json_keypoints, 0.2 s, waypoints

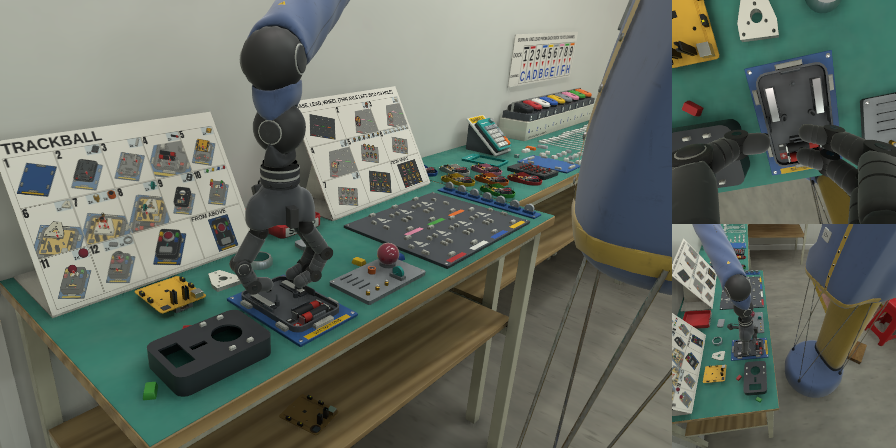R 585 61 48, 1 -1 -100, -55 -84 0, 31, tips 0 -28 159, 15 26 160, -15 26 160. Camera 166 733 483, 40 -83 -38, -90 -44 3
{"arm": {"points": [584.1, 62.1, 167.6, 598.8, 83.0, 47.5, 570.7, 39.9, 47.6], "thumb": [0.0, -27.7, 158.5], "index": [15.2, 26.2, 160.0], "middle": [-15.2, 26.3, 159.6]}}

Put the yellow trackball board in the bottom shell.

{"arm": {"points": [626.6, 79.4, 174.4, 645.4, 92.1, 54.4, 609.0, 64.5, 54.5], "thumb": [0.0, -26.1, 158.5], "index": [15.2, 21.2, 160.0], "middle": [-15.2, 21.9, 159.7]}}
